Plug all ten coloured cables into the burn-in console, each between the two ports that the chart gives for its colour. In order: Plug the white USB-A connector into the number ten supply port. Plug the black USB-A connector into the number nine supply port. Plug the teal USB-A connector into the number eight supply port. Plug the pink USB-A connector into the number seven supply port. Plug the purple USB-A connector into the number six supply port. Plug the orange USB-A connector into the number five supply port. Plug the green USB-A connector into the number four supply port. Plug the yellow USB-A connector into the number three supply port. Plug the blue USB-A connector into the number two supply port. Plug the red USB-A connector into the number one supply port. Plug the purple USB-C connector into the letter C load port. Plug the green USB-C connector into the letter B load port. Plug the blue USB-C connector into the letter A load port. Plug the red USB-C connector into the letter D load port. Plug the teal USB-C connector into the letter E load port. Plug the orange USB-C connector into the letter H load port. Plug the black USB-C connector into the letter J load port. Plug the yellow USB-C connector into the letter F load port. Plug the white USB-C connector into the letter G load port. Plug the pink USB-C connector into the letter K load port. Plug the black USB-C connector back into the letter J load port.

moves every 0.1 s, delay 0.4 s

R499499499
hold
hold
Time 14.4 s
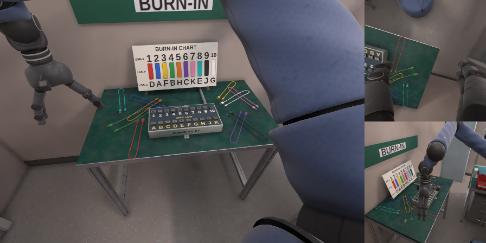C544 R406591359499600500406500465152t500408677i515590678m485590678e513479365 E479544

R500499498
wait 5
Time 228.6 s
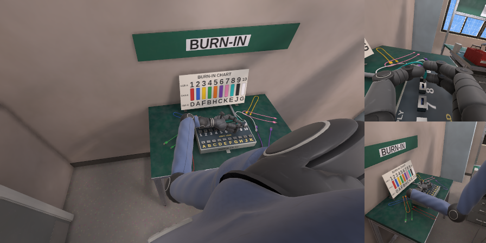C550 R596711423598516512514489402000t500488658i515504659m485511660e498676306 E465550

hold
hold
hold
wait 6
R499499499499501500500
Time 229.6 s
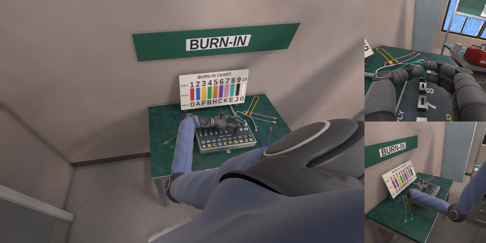C550 R596711423598516512514489402000t500488658i515504659m485511660e498676306 E465550

R497501499498501500500e492494510
R497501500498501501500e488492512
R497502499498502501500e488491512
R497500500498502501500e490491513
R497501499498502501500e491491512
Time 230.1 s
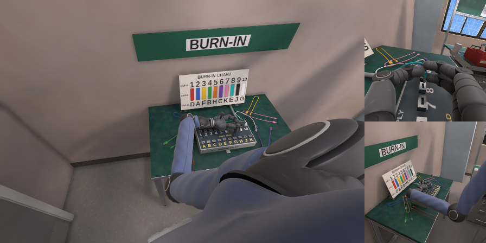C550 R596711424598516511513488402000t500488658i515504659m485511660e496675307 E465550

R498501499498501501500e492492510
R500501498e493494507
R501500497500500500500e496497505
hold
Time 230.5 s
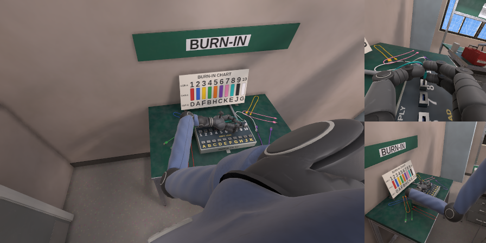C550 R594712424598517509511485402000t500488658i515504659m485511660e491671311 E465550

R501499499
hold
hold
R500499498
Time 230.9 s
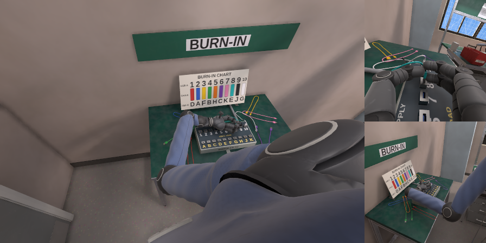C550 R594713423598518508511483402000t500488658i515504659m485511660e489670312 E465550

hold
R501499499
R501499499
hold
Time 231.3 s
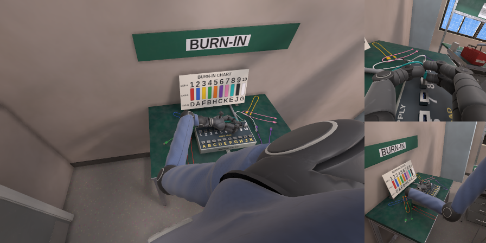C550 R595714424598518508511483402000t500488658i515504659m485511660e489670312 E465550

R500499498
R500500498
R500498499
R499498499
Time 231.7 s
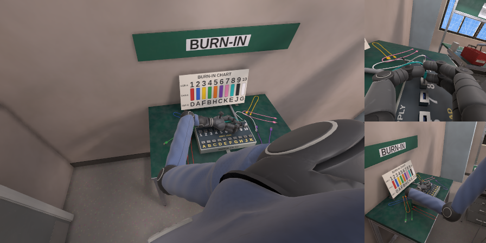C550 R595714424598518508511483402000t500488658i515504659m485511660e490670312 E465550

hold
hold
hold
hold
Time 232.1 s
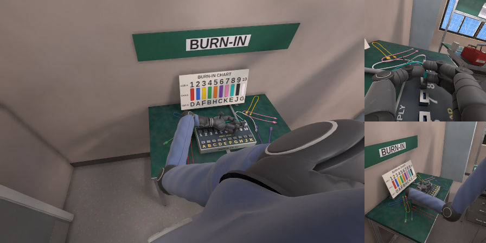C550 R595714424598518508511483402000t500488658i515504659m485511660e490670312 E465550

R500498498
hold
hold
hold
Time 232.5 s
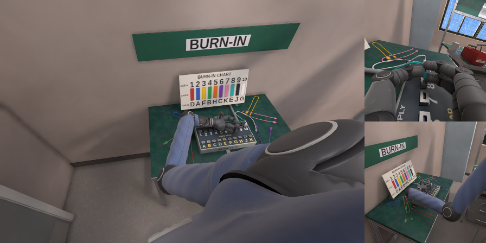C550 R595714424598518508511483402000t500488658i515504659m485511660e490670312 E465550

R499499499501498499500
R499500499502498498500
R499500498502501498500
R499500498501503498500
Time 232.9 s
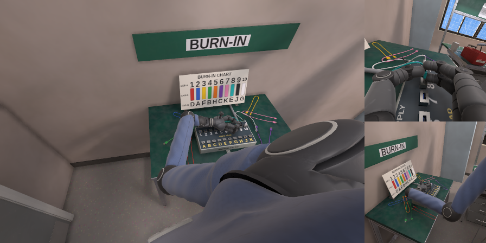C550 R595714423598518508511483402000t500488658i515504659m485511660e490670312 E465550

R499501499501501498500
R499501498501498499500
R499501498501499500500
R500500498502502500500
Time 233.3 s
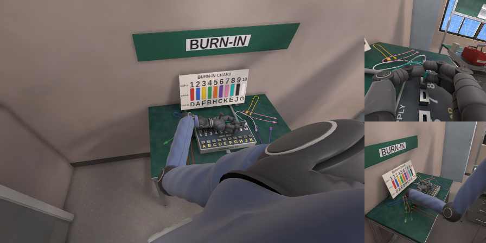C550 R595714424599515508510485402000t500488658i515504659m485511660e490670313 E465550

R500500499501501500500
R500501499500499500500
hold
hold
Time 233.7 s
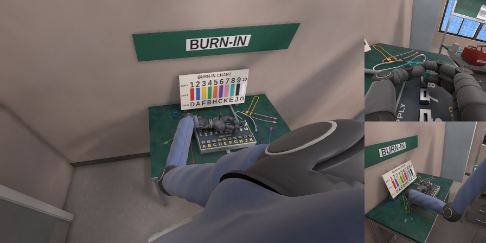C550 R595715424599514508510487401000t500488658i515504659m485511660e490670313 E465550

hold
hold
hold
hold
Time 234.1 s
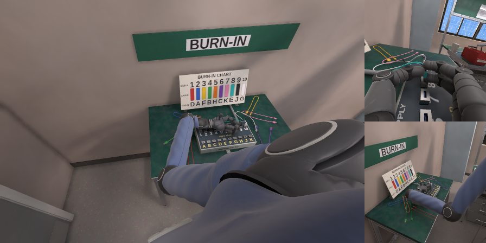C550 R595715424599514509510487401000t500488658i515504659m485511660e490671312 E465550

hold
hold
hold
hold
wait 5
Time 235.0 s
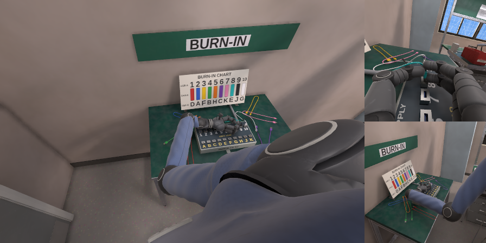C550 R595715424599514509511487401000t500488658i515504660m485511660e490671312 E465550

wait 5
R499501498501499500500
R499501498501497500500
R500501498502499500500
R500502498502503500500
hold
R500502498501500500500
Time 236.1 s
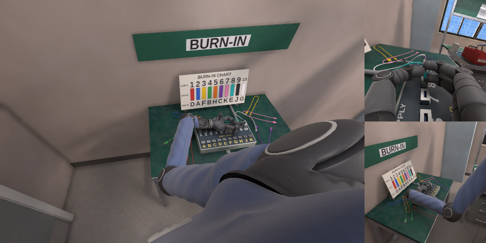C550 R595715424598514510512488402000t500488658i515504660m485511660e490671310 E465550

R500498499500500500500
R500499498500501500500
hold
hold
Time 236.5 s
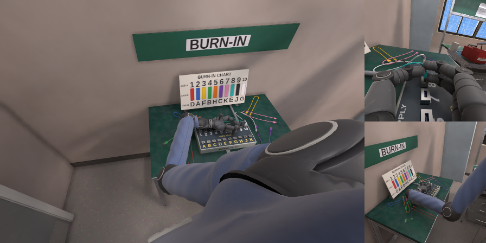C550 R595715424599514509510490401000t500488658i515504659m485512660e490671312 E465550

R500499498
hold
hold
R500500498500499500500
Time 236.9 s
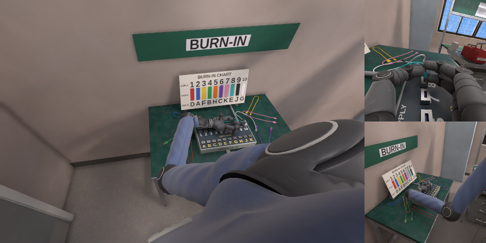C550 R595715423599514508509490401000t500488658i515504660m485511660e490670312 E465550

R500500497500497499500
R499501497501496499500
R499501497501496499500
R499500497501499499500
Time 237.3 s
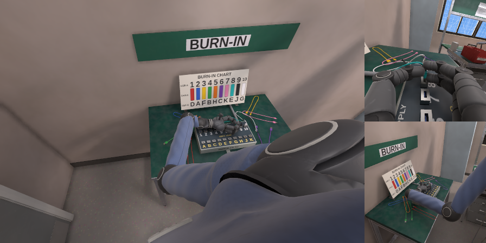C550 R595715423599514508510490401000t500488658i515504659m485511660e490670312 E465550

R499500498500503500500
R499501499500505500500
R499501498500505500500
R499500498
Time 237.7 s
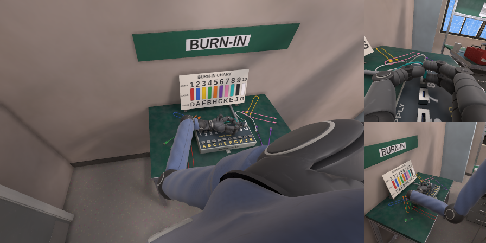C550 R595715423598513512514491401000t500488658i515504660m485511660e490672308 E465550

R499500498500499500500
R499500497500497500500
hold
Ri500491495
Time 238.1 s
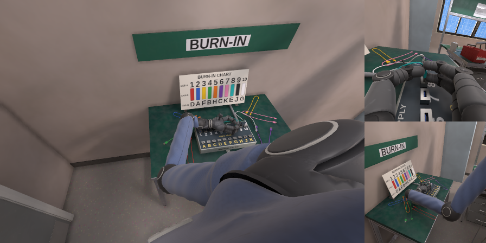C550 R595715423599513507508491401000t500488658i515504660m485511660e490670313 E465550

hold
hold
hold
hold
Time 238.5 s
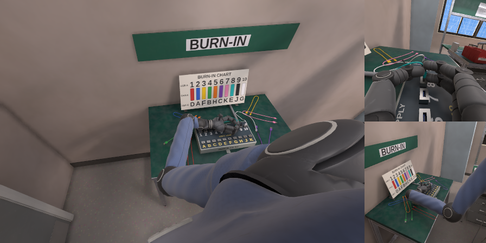C550 R595715423599513509510491401000t500488659i515504660m485511660e490671311 E465550

hold
hold
hold
hold
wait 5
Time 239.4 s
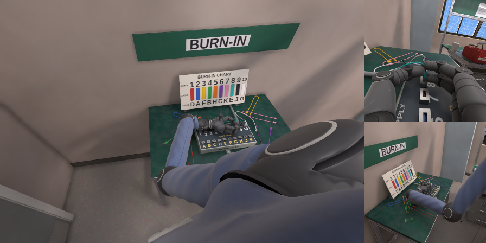C550 R595715423599513509510491401000t500488659i515504660m485511660e490671311 E465550

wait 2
R499501498
R499501499500498500500
R499501499501498500500
R499501498501498500500
R500502498501500500500
R500502498500502500500
R500501499500503500500
hold
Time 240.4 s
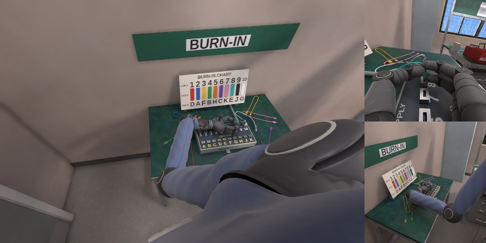C550 R595715423599513511512492401000t500488658i515504660m485511660e490672309 E465550

R500502498500501500500
R499502498500500500500
R499502498500499500500
hold
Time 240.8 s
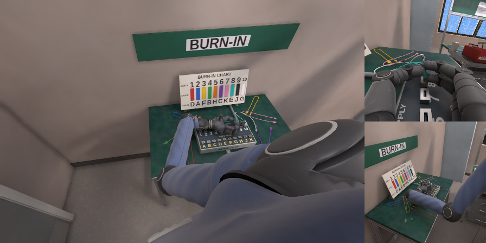C550 R595715423599513509509493401000t500488658i515504660m485511660e490670312 E465550

hold
R500501498t500512492i500490494m500490494
Rt500513492m500489494
Rt500508494i500495496m500493496
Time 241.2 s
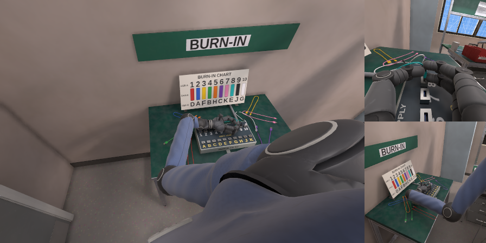C550 R595715423599513509510493401000t500488658i515504660m485511660e490671312 E465550

Rt500500498i500505499m500501499
Rt500494500i500512500m500506500
Rt500493501i500512501m500507501
R499500499t500493501i500511501m500506501
Rt500497501i500505501m500505502
Ri500501500m500501500
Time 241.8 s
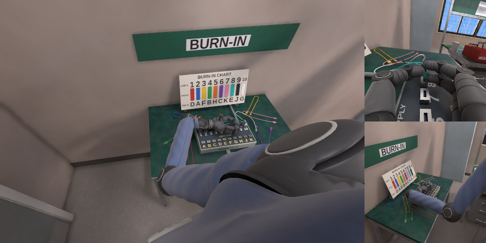C550 R595715423599513509510493401003t500486658i515509659m485513659e490671311 E465550

Rt500501500
Ri500499500e511504502
Re520508500
Re523510500
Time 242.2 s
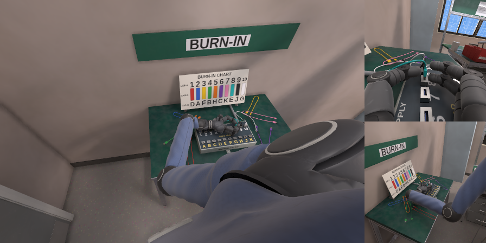C550 R595716423599513509510492401016t500480659i515519660m485518660e490671311 E465550

Re523509501
Re524508502
R498497498e520506503
R496495498e513503502
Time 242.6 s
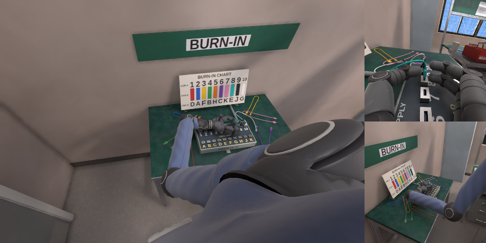C550 R595716423599513509510492401015t500481659i515518660m485518660e496674310 E465550

R493492497500499500500e506503496
R492487497501496500500
R492485497502493501500
R493484499503490501500
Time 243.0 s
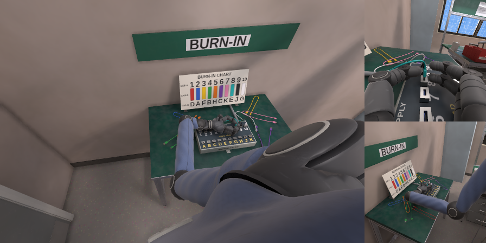C550 R594715423599513509510492401015t500481659i515518660m485518660e503677309 E465550

R496487503502490501500
R498493508501493500500e502503490
R499498509501495500500e498499500
hold
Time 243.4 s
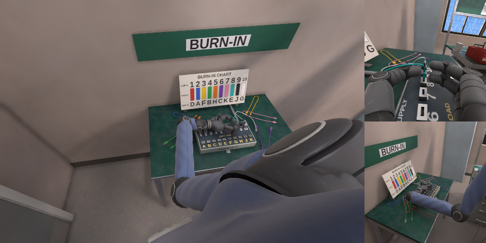C550 R591710423597514519520495402015t500481659i515518660m485518660e504680298 E465550

R499498500
hold
R500498498
hold
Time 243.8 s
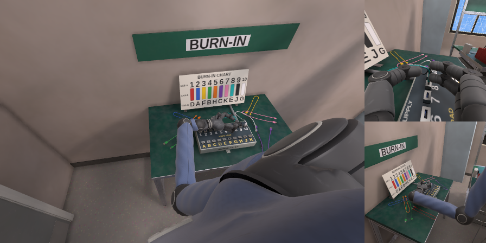C550 R590709426595514526527496404014t500481659i515518660m485518660e504681295 E465550

hold
hold
hold
hold
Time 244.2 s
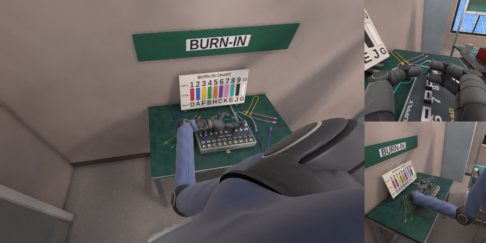C550 R590709426595514527527496404015t500481659i515518660m485518660e504681295 E465550

hold
hold
hold
R500498499
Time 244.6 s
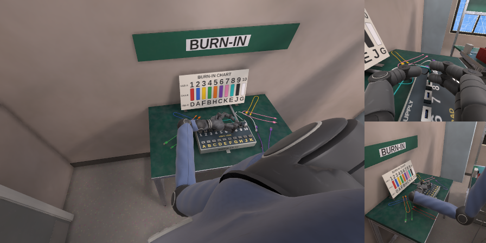C550 R590709426595514527527496404014t500481659i515518660m485518660e504681295 E465550

R501497499
R502496499501501500500
R503498499
R503499500
R502501500
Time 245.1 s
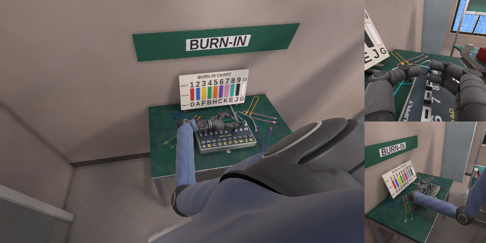C550 R590708426595514527527496404014t500481659i515518660m485518660e504681295 E465550

R500501499
R499501498
R499501498
R499502498m500499500
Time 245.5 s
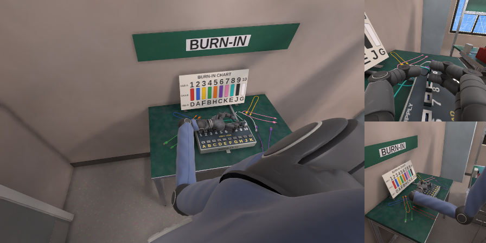C550 R591709427596514526527497404014t500481659i515518660m485518660e505681296 E465550

R498503498
R498504498
R499505498
R500507498m500500501
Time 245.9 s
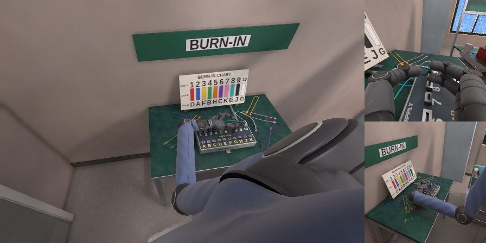C550 R591709427596514526527497404014t500481659i515518660m485518660e505681296 E465550

R500508498
hold
hold
R501501498
